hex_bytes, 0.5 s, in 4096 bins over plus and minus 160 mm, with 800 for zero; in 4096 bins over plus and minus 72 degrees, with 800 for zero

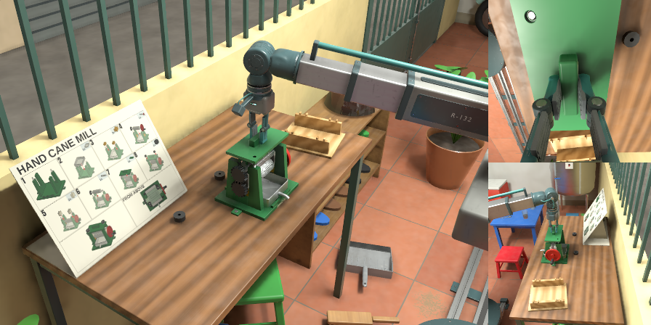R 38 687 1175, 0 100 0, -83 0 55, 18. Camera 883, 0 55 84, 100 0 0

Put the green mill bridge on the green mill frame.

7FE8018E0800800800EAE
